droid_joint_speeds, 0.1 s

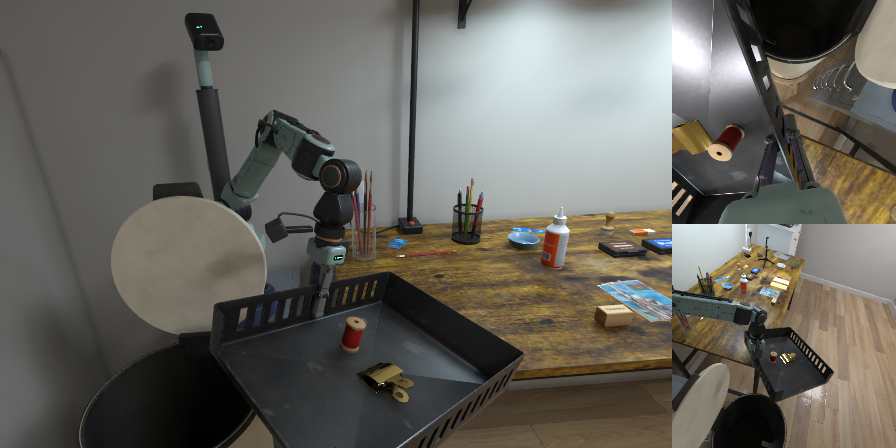R joints 38 41 -41 69 -36 73 -74, 203 -404 134, -24 -11 -96, -62 78 7, 3. Camera 220 -900 458, 4 93 -36, 100 -6 -4

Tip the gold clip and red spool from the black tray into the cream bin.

[0.29, 0.27, -0.45, -0.52, -0.34, -0.12, -0.82, 1.00]
